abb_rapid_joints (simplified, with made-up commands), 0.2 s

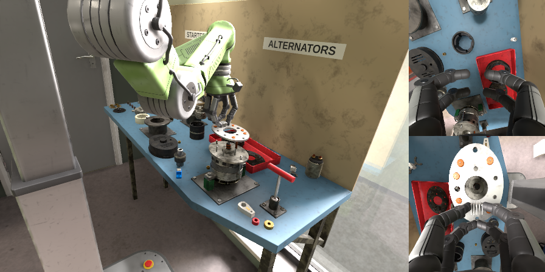R joints -31 -26 56 84 103 161 -42, 367 -48 214, 0 -10 -100, -100 0 0, 15, tips 19 -15 145, 18 16 145, -18 5 142, -18 -5 142. L joints -2 0 38 74 123 145 -76, 509 184 194, 0 0 -100, 94 -34 0, 22, tips 18 19 130, 18 -19 130, -18 -19 131, -18 19 131. Torso joints 843. Base. Camera -97 -591 500, 54 72 -43, 81 -58 4
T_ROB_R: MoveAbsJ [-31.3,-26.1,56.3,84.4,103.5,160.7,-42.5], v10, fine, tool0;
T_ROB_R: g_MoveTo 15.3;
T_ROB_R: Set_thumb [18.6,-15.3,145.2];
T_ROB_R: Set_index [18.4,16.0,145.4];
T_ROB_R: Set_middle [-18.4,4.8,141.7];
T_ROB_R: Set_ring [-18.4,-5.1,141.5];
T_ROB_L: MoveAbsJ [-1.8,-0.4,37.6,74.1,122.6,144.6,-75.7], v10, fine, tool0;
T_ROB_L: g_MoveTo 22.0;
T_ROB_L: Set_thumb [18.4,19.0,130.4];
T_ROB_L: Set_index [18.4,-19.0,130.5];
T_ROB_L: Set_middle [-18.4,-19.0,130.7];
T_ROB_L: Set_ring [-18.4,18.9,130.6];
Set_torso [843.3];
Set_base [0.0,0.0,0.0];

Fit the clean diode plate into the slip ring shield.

T_ROB_R: MoveAbsJ [-31.6,-25.5,55.3,84.3,103.4,160.4,-41.5], v20, fine, tool0;
T_ROB_R: g_MoveTo 0.5;
T_ROB_R: Set_thumb [18.6,9.5,132.8];
T_ROB_R: Set_index [18.4,-20.3,124.3];
T_ROB_R: Set_middle [-18.4,-18.7,127.2];
T_ROB_R: Set_ring [-18.4,18.2,127.1];
T_ROB_L: g_MoveTo 22.3;
T_ROB_L: Set_index [18.4,-19.5,130.6];
T_ROB_L: Set_middle [-18.4,-19.6,130.8];
T_ROB_L: Set_ring [-18.4,19.1,131.0];
Set_base [-0.1,0.0,0.0];
